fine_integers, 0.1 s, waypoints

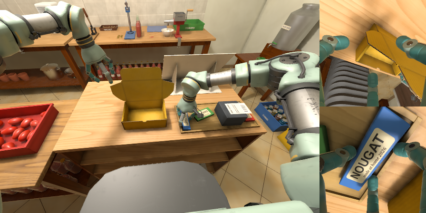R 499 -180 878, -1 1 -100, 7 100 1, 59, tips 0 -35 147, 37 20 147, -31 18 146. L 626 200 1085, -1 -17 -98, 90 -44 7, 75, tips 0 45 146, 39 -23 146, -39 -23 146. Base. Camera 105 -7 1414, 68 -7 -73, -9 -100 0
49920,-17990,87803,-1042,-31285,-175,5933,0,-3533,14655,3671,2010,14662,-3091,1809,14648,62558,20049,108462,25426,15763,-1452,7466,0,4525,14642,3927,-2285,14629,-3926,-2260,14637,0,0,0

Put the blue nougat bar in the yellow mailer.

50035,-18174,87424,-1061,-31375,-33,4081,0,-3687,14662,2579,1472,14659,-2682,1550,14632,62636,20037,108435,25431,15768,-1457,7453,0,4527,14640,3994,-2325,14646,-3946,-2250,14634,6,13,3
